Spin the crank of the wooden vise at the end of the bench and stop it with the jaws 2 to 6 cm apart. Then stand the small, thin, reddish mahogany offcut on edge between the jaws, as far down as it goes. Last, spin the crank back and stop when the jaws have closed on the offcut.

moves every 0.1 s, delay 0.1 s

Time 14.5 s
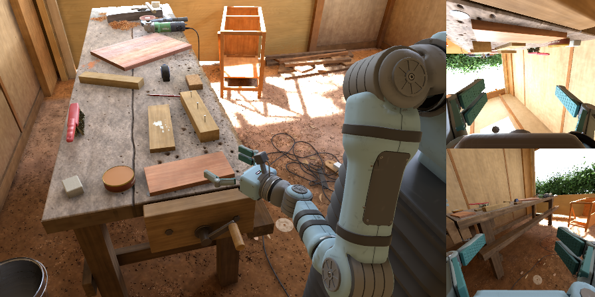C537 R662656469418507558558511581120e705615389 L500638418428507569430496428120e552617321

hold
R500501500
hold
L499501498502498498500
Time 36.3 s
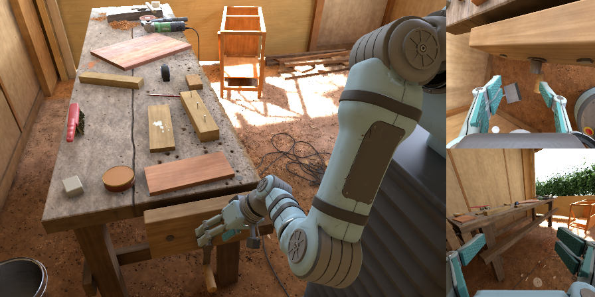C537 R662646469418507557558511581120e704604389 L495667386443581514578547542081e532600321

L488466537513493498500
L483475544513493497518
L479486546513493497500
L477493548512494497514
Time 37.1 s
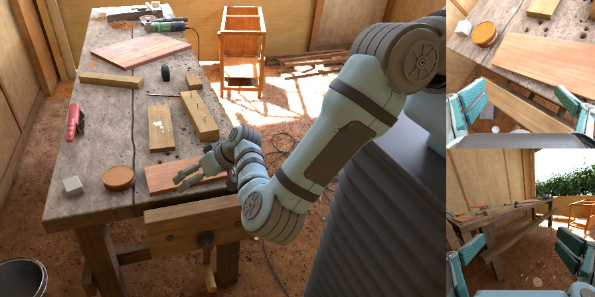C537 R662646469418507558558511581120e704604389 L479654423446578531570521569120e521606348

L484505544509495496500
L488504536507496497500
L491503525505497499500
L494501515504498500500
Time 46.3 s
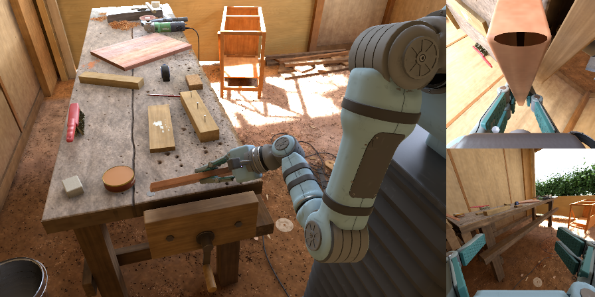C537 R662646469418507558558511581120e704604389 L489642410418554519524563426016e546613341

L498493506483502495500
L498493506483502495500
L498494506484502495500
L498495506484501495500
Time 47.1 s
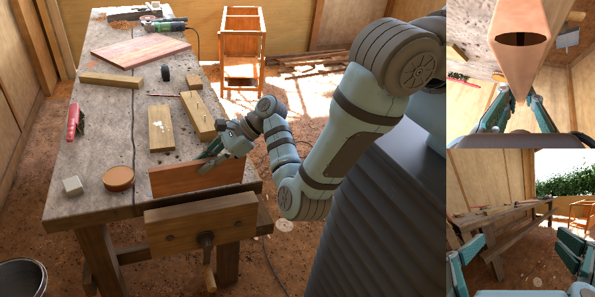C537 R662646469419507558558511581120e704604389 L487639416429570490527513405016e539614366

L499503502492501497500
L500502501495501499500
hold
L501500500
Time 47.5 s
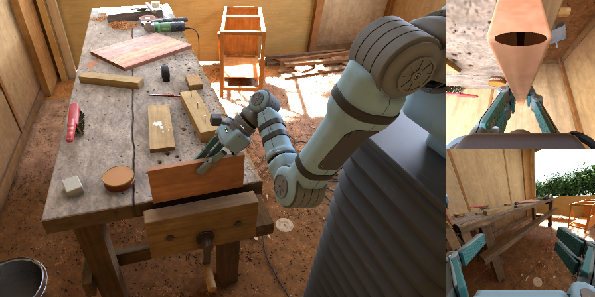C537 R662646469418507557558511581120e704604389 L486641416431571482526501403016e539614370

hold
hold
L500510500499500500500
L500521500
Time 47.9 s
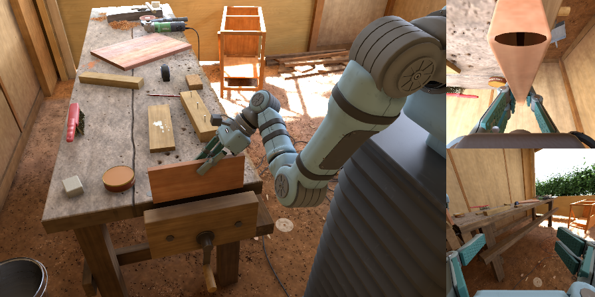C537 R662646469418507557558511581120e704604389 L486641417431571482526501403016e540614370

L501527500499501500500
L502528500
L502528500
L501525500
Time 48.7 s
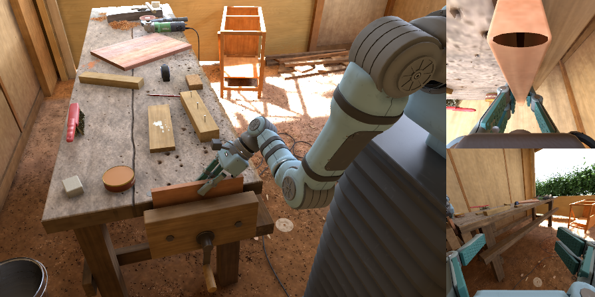C537 R662646469418507557558511581120e704604389 L486660417431570482525500403016e543615370

hold
hold
L501503500500500499524
hold
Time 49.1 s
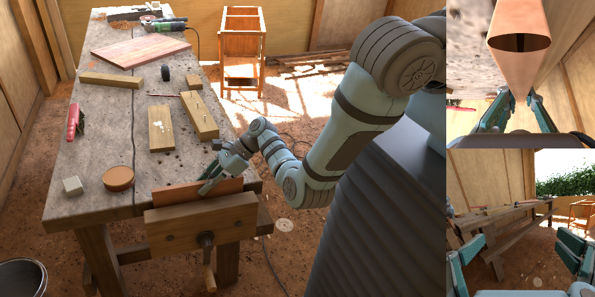C537 R662646469418507557558511581120e704604389 L486660417431570482525500403016e543615370

hold
hold
hold
hold
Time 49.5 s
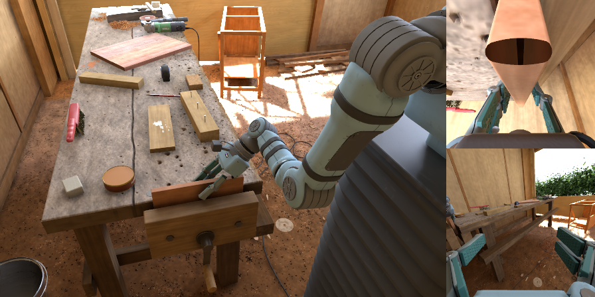C537 R662646469418507558558511581120e704604389 L487661417431571482525500403040e543615370

L508491502
L523475506
L530465508503498500500
L525464508508495501500
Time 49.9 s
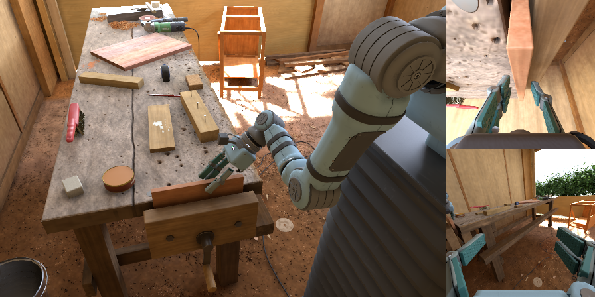C537 R662646469418507558558511581120e704604389 L495652419432571483526502403040e549616371

L515470506512492501503
L506477503515491501500
L501484500516491501500
L499489497516491501500
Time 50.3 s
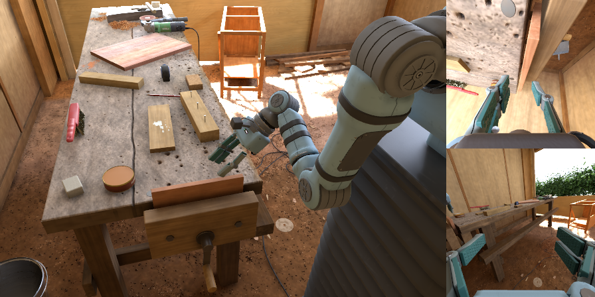C537 R662646469418507557558511581120e704604389 L499641421433573491536522410043e551616370

L499494494516490501503
L500498490516490500500
L501504486515489500500
L501511482514488500500
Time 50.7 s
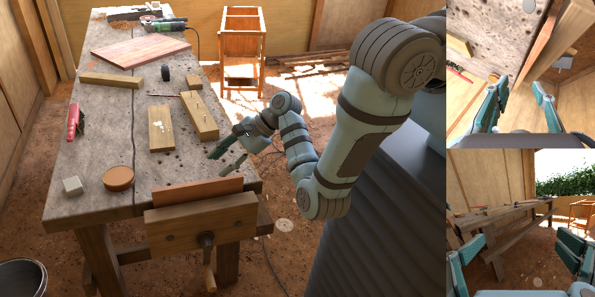C537 R662646469418507557558511581120e704604389 L499640416433574499549543424046e549617361

L501518477513487499505
L501524471512487499500
L502531466511486498500
L503535463510485498500
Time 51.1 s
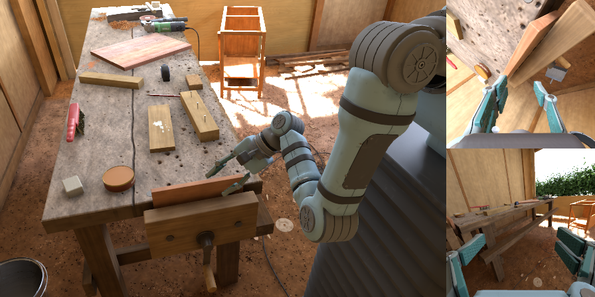C537 R662646469418507557558511581120e704604389 L499650405434575500563555444051e548615346

L503539462510485499505
L502541463510485499500
L501541466511485498500
L500540471512486498500
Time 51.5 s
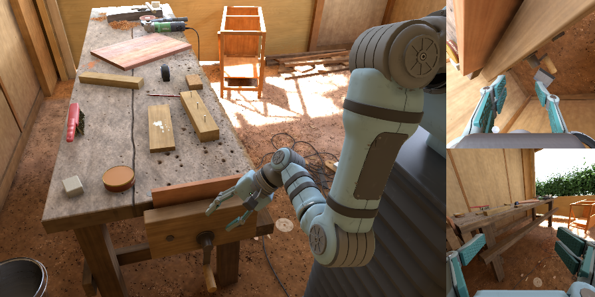C537 R662646469418507557558511581120e704604389 L500668389435576497573561469056e549611333

L499538477513487498504
L498536483513488498500
L498534488514488497500
L497532493514488497500
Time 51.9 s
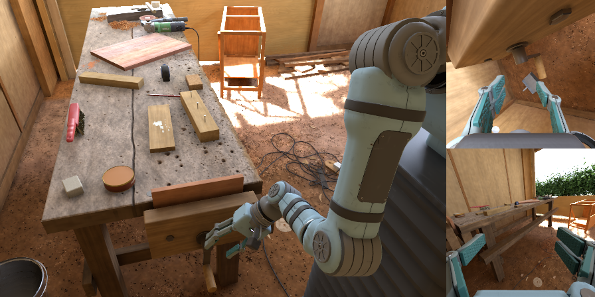C537 R662646469418507557558511581120e704604389 L499684381437578500578562496060e549610330

L497530495513488497500
L498526496510489497500
L499521496507491497500
L500515495504494498500
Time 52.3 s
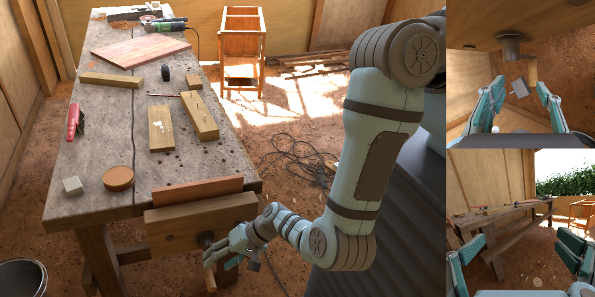C537 R662646469418507557558511581120e704604389 L498696379440580502579559518060e548612334

L500509496502497498500
hold
hold
L500499500500500500500
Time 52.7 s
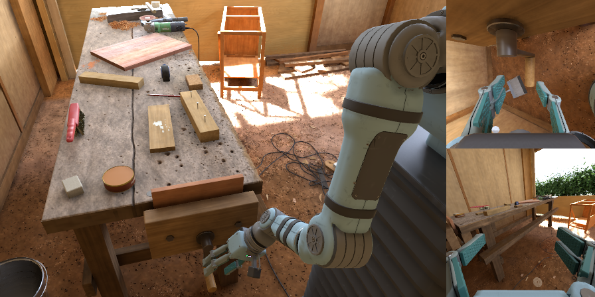C537 R662646469418507557558511581120e704604389 L498698378441581502579557521060e548612335

hold
hold
R500502500 L500503500
R500509500e500509500 L500509500e500509501
R500517500e501517499 L500517500e500518499
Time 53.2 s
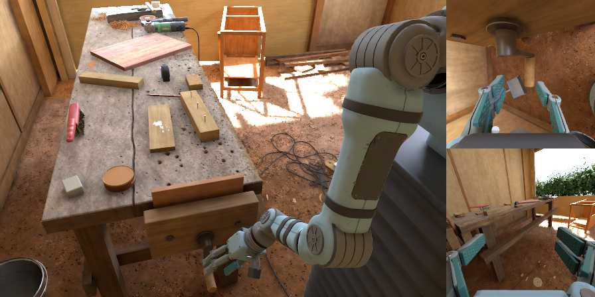C537 R662647469418507557558511581120e704606390 L498700378441581502579557521060e548613335

R500521500e502523499 L500521500e500523498
R500519500e502520499 L500519500e500521498
R500514500e501515499 L500514500e500516499
R500506500 L500506500
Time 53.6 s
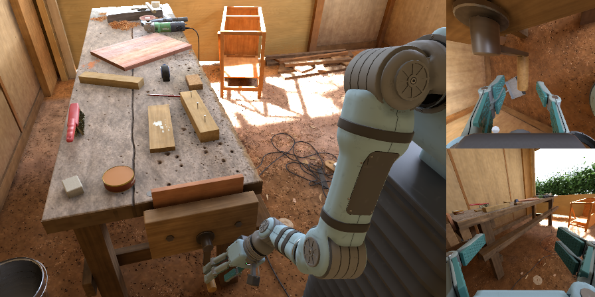C537 R662656469419507558558511581120e704614389 L498708378441581502579557521060e548622335

hold
hold
R500500500
hold
L498503500500500500492
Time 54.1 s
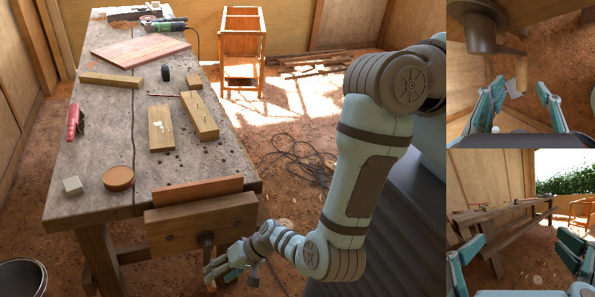C537 R662656469418507557558511581120e704614389 L498708378441581502579557521060e548622335

L490514500
L482523500500500500487
L481524501
L485520500
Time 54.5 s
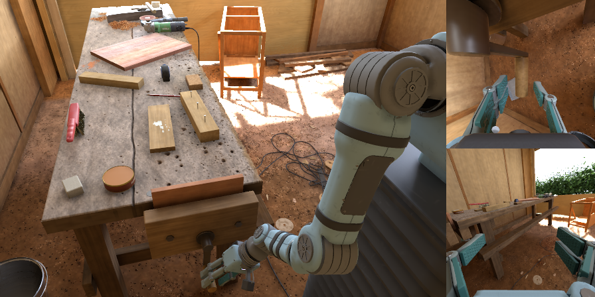C537 R662656469418507557558511581120e704614389 L493715378441581502579558521045e544624343

L490514500
L494508500
L497503500
L499501500
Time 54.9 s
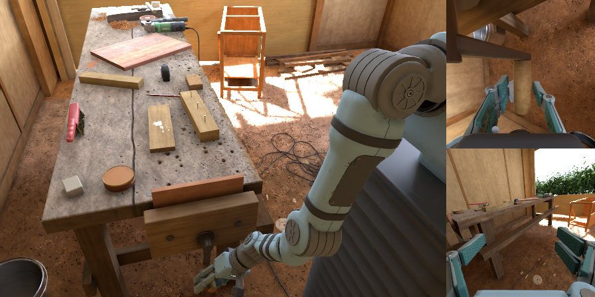C537 R662656469418507557558511581120e704614389 L489721378441581502579557521046e542625350

hold
L500500500500500500473
hold
hold
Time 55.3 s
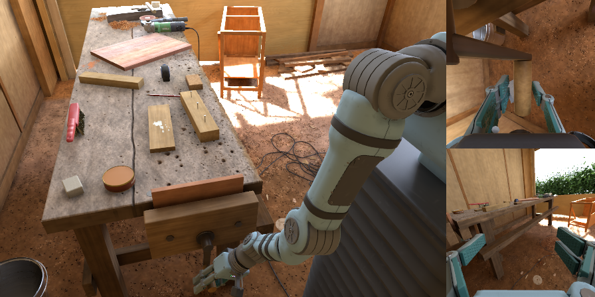C537 R662656469418507557558511581120e704614389 L488721378441581502579557521030e542625350

hold
hold
hold
L500499500500500500493
L500499500500500500504
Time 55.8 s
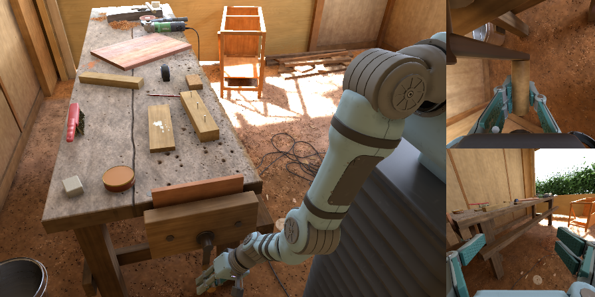C537 R662656469418507557558511581120e704614389 L489721378441581502579557521024e542625350

hold
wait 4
L498499499
L489498497
L478495494
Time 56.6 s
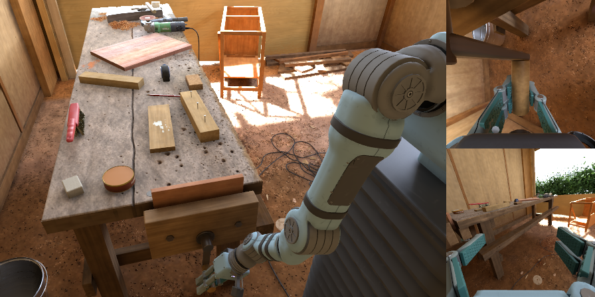C537 R662656469418507557558511581120e704614389 L488721378441580502579558521024e541624350

L470489492
L467483491
L470477492
L474471493
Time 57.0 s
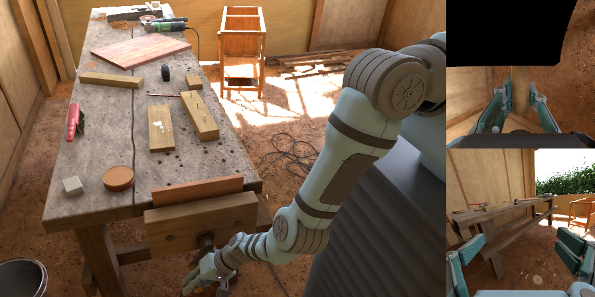C537 R662656469418507557558511581120e704614389 L476716375441580502579558521024e533621345

L482467496
L489463498
L497459500
L504455502
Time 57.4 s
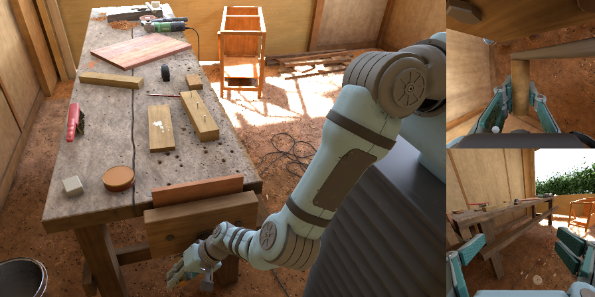C537 R662656469418507557558511581120e704614389 L469701373441581501579557521024e526613333

L515453505
L524454507
L534459510
L543464513
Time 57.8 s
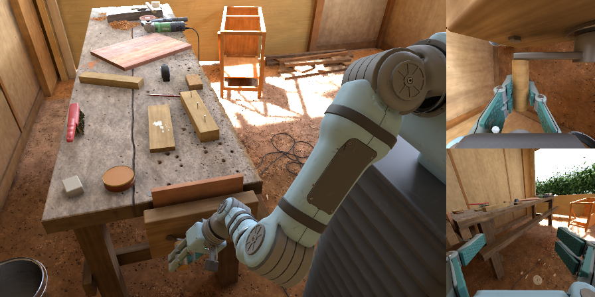C537 R662656469418507558558511581120e704614389 L476682375441580501579558521025e521604323

L546475514
L546485514
L546495514
L544504514
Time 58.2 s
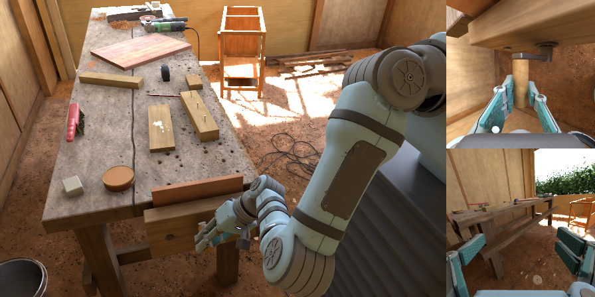C537 R662656469419507558558511581120e704614389 L494672380440580501578559521025e537612322

L541513513
L535520511
L529527509
L522531507
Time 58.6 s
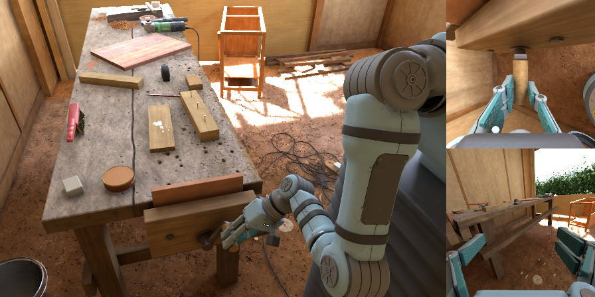C537 R662656469419507558558511581120e704614389 L510678385439579502578559521025e559620327

L515536505
L509540503500500497490
L500544501
L491545498
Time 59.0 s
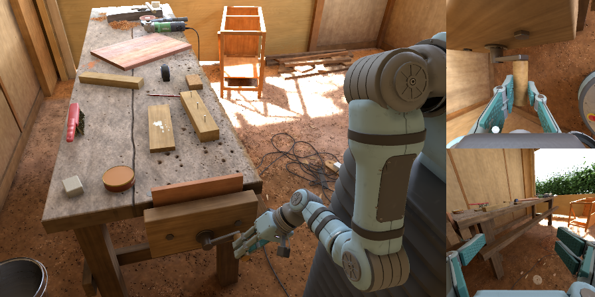C537 R662656469418507558558511581120e704614389 L515694386438579502577560521025e564623334

L481546495
L472544493500499497504
L463539491500499497492
L460530490
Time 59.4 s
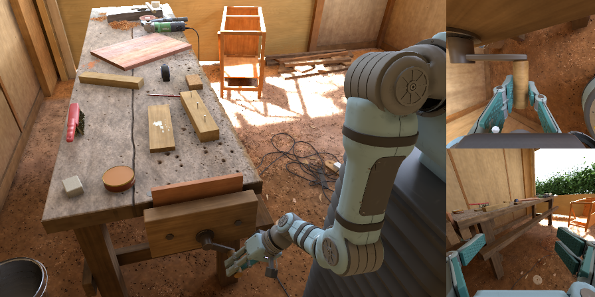C537 R662656469418507557558511581120e704614389 L505714384440580503578559521025e552625344

L458521489
L457513488
L455504487499499499504
L458494488
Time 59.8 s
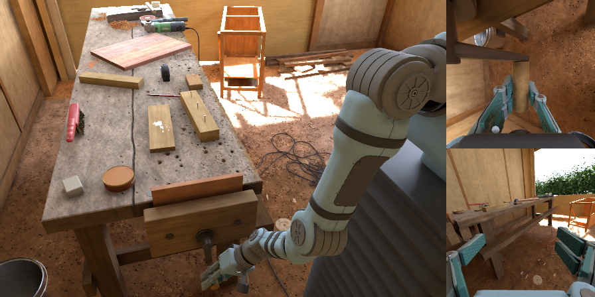C537 R663656469418507558558511581120e704614389 L487720380441580503579558521024e540624351

L461485489
L468478491
L474472493
L481467495
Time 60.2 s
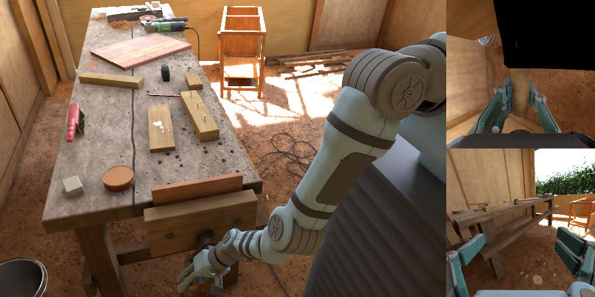C537 R662656469418507557558511581120e704614389 L473713376441581502579557521023e531620344

L489462497
L496458500
L506455502
L515452505
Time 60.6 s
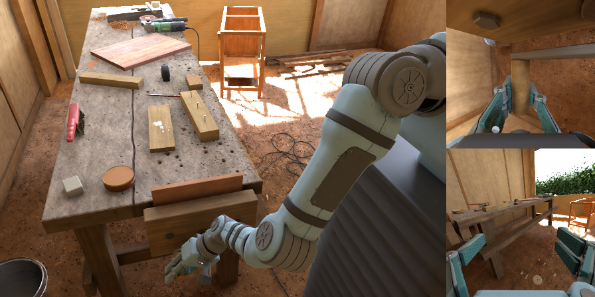C537 R662656469418507557558511581120e704614389 L469697374441581501579558521024e524611331

L527453508
L535456511
L543465513
L546474514
